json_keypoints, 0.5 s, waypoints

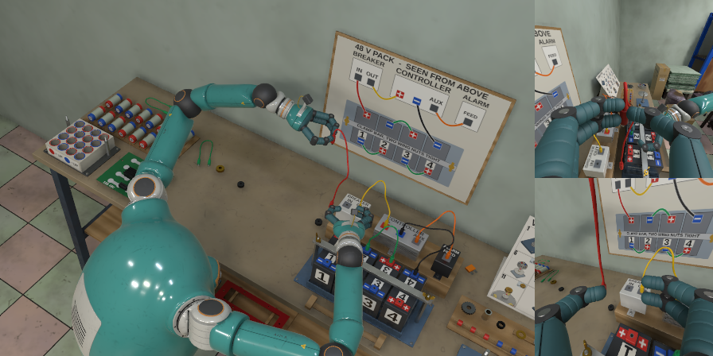R 598 -58 273, 54 80 -24, 83 -56 -1, 42, tips 0 -30 130, 12 29 131, -12 29 131. L 577 44 485, 56 -80 -23, -82 -57 -1, 3, tips 0 12 131, 12 -7 131, -12 -10 132. Base. Camera -196 -925 1603, 34 59 -73, 89 -45 5
{"right": {"points": [532.7, -154.3, 301.8, 572.4, -40.5, 272.8, 623.7, -75.5, 272.4], "thumb": [0.0, -30.2, 129.7], "index": [11.5, 29.1, 130.7], "middle": [-11.5, 29.0, 130.8]}, "left": {"points": [509.8, 139.5, 512.1, 567.5, 37.4, 484.4, 586.6, 50.7, 484.6], "thumb": [0.0, 11.5, 130.8], "index": [11.5, -7.3, 130.8], "middle": [-11.5, -10.3, 131.9]}, "base": [0.0, 0.0, 0.000]}

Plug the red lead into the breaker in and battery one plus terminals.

{"right": {"points": [533.4, -155.1, 300.9, 572.4, -40.9, 272.8, 623.6, -75.1, 272.4], "thumb": [0.0, -30.1, 129.7], "index": [11.5, 29.1, 130.6], "middle": [-11.5, 29.1, 130.8]}, "left": {"points": [509.7, 139.5, 512.2, 568.8, 38.3, 484.5, 585.2, 49.8, 484.7], "thumb": [0.0, -7.6, 116.7], "index": [11.5, 6.7, 121.7], "middle": [-11.5, 7.7, 120.8]}, "base": [0.1, -0.1, 0.000]}
